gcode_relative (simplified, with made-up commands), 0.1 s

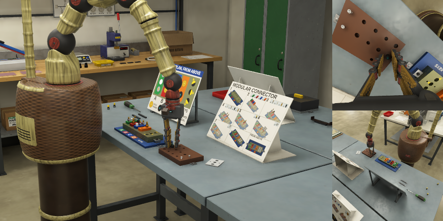R 259 -498 45, 0 0 -100, -40 92 0, 23. Base. Camera -1179 -1857 725, 69 67 -26, 70 -72 0

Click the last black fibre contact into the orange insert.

G91 G1 X0.0 Y0.0 Z0.0 A0.0 B0.0 C0.0 S6.2
